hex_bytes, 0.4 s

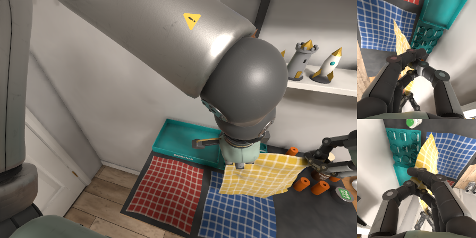R 355 346 213, -18 90 39, -20 35 -91, 0, tips 0 0 143, 23 -8 143, 0 12 150, -23 -6 143. L 155 348 236, 29 90 33, 3 -35 94, 0, tips 0 -1 143, 23 8 142, 0 -14 150, -23 8 143. Base. Camera 650, 0 69 72, 100 0 0

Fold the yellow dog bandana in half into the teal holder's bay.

5D17AC8BC890830859FF7800800800800800800800800800800800800A318EB7B57A27E286BFFF800800800800800800800800800800800800800800800
